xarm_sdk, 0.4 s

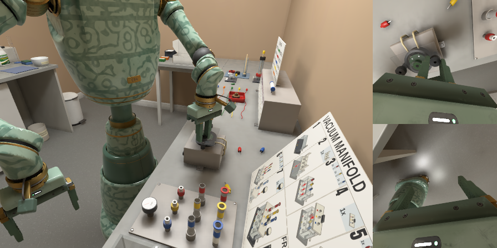R 374 -406 837, 0 0 -100, 0 -100 0, 110. L 464 51 917, -1 0 -100, -9 -100 0, 25. Base. Camera 831 -400 1282, -62 62 -48, 70 71 2
right.set_servo_cartesian([374.3, -406.4, 837.4, 180.0, 0.0, 0.0])
right.set_gripper_position(850)
left.set_servo_cartesian([463.7, 51.5, 917.3, -179.9, 0.4, -5.2])
left.set_gripper_position(190)
base.move(0.0, 0.0, 0.0)

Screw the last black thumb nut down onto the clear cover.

right.set_servo_cartesian([375.2, -407.0, 836.7, 180.0, 0.0, 0.0])
left.set_servo_cartesian([466.1, 49.5, 916.9, -180.2, 0.1, -60.1])
left.set_gripper_position(144)
base.move(0.1, -0.1, 0.0)
